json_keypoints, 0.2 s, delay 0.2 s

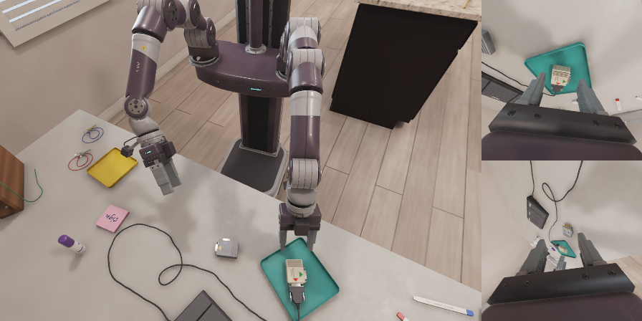R 658 -7 168, 48 52 -70, -70 -25 -67, 59. L 670 354 83, 36 12 -92, -33 94 0, 61. Camera 924 326 750, -56 -25 -79, -35 94 -5
{"right": {"points": [600.3, -69.1, 252.8, 686.3, 3.0, 194.7, 630.6, -16.7, 141.9]}, "left": {"points": [627.1, 339.4, 193.5, 657.0, 392.6, 82.5, 683.6, 316.1, 82.6]}}

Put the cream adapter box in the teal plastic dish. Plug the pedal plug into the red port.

{"right": {"points": [599.6, -69.4, 253.3, 685.7, 2.7, 195.2, 630.0, -17.0, 142.4]}, "left": {"points": [580.9, 326.3, 239.5, 610.1, 379.4, 128.3, 636.8, 303.0, 128.3]}}
